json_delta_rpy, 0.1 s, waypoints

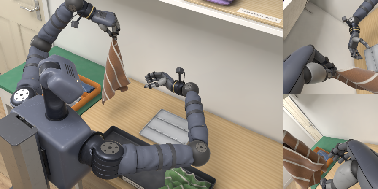R 546 -29 312, -54 78 -31, 82 57 0, 52, tips 15 13 124, 21 81 125, 4 80 125, -12 81 122, -27 83 110. L 489 131 513, 41 -8 -91, -41 87 -26, 0, tips 15 -46 125, 21 -55 127, 3 -46 124, -12 -47 122, -28 -49 109. Camera -426 -714 1183, 63 46 -62, 62 -78 5

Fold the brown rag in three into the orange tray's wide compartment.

{"right": {"position": {"x": -1.0, "y": -0.3, "z": 1.1}, "rotation": {"roll": -0.2, "pitch": -0.1, "yaw": 0.1}, "thumb": {"thumb_x": 0.3, "thumb_y": -0.3, "thumb_z": 0.1}, "index": {"index_x": 0.0, "index_y": -0.7, "index_z": 0.6}, "middle": {"middle_x": 0.0, "middle_y": 0.2, "middle_z": 0.0}, "ring": {"ring_x": 0.0, "ring_y": -0.2, "ring_z": 0.0}, "little": {"little_x": 0.0, "little_y": 0.8, "little_z": -0.1}}, "left": {"position": {"x": 0.7, "y": -0.9, "z": 0.4}, "rotation": {"roll": 0.0, "pitch": 0.0, "yaw": -0.1}, "thumb": {"thumb_x": 4.2, "thumb_y": -33.9, "thumb_z": -17.6}, "index": {"index_x": -2.4, "index_y": 23.9, "index_z": -10.5}, "middle": {"middle_x": 2.2, "middle_y": 7.5, "middle_z": -4.1}, "little": {"little_x": 0.1, "little_y": 0.0, "little_z": 0.0}}}
